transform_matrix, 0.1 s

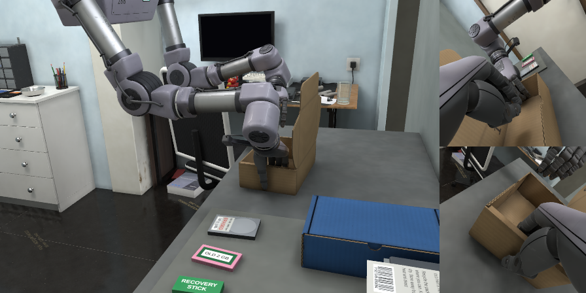R 488 -115 867, 0 5 -100, -7 100 5, 7, tips 15 34 125, 21 57 126, 5 56 124, -11 54 122, -29 53 109. L 447 48 955, 7 -43 -90, -16 89 -44, 0, tips 15 -45 122, 21 -55 125, 5 -50 125, -11 -51 122, -29 -52 109. Base. Camera 731 -988 1297, -36 87 -34, 93 37 -5
right matrix: -0.997 -0.074 0.001 0.488 -0.074 0.996 0.053 -0.115 -0.005 0.053 -0.999 0.867; gripper: 0.007; thumb: 0.015 0.034 0.125; index: 0.021 0.057 0.126; middle: 0.005 0.056 0.124; ring: -0.011 0.054 0.122; little: -0.029 0.053 0.109
left matrix: -0.985 -0.157 0.067 0.447 -0.170 0.885 -0.433 0.048 0.008 -0.438 -0.899 0.955; gripper: 0.000; thumb: 0.015 -0.045 0.122; index: 0.021 -0.055 0.125; middle: 0.005 -0.050 0.125; ring: -0.011 -0.051 0.122; little: -0.029 -0.052 0.109
base: 0.000 0.000 0.000

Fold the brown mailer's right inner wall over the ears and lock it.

right matrix: -0.996 -0.091 0.000 0.487 -0.091 0.994 0.053 -0.115 -0.005 0.053 -0.999 0.868; thumb: 0.015 0.034 0.124; index: 0.021 0.058 0.126; middle: 0.005 0.057 0.124; ring: -0.011 0.055 0.122; little: -0.029 0.054 0.109
left matrix: -0.992 -0.124 0.034 0.451 -0.127 0.905 -0.406 0.063 0.020 -0.407 -0.913 0.951; thumb: 0.015 -0.046 0.122; index: 0.021 -0.053 0.125; middle: 0.005 -0.050 0.126; ring: -0.012 -0.051 0.122; little: -0.029 -0.053 0.109
